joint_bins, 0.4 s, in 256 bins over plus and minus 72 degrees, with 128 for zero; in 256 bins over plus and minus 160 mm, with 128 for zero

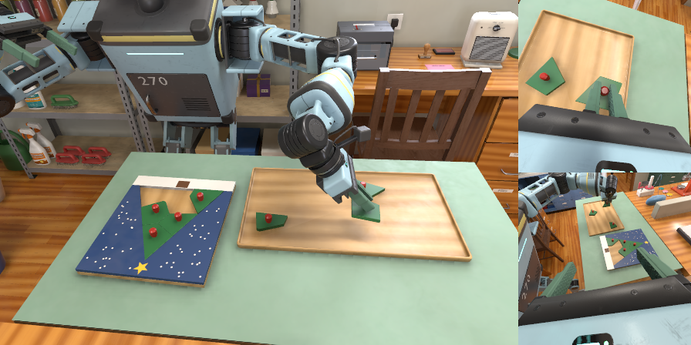R joints 94 40 -18 121 -73 87 -10, 412 -129 343, 15 85 -51, 99 -10 13, 110. L joints 123 56 -102 76 -124 98 110, 571 575 90, -1 66 -75, 100 2 0, 15. Torso joints 396. Base. Camera 1134 442 593, -78 -13 -61, -13 99 -4

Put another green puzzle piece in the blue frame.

128 128 128 128 128 128 128 255 130 135 129 157 123 124 121 0 128 128 128 128
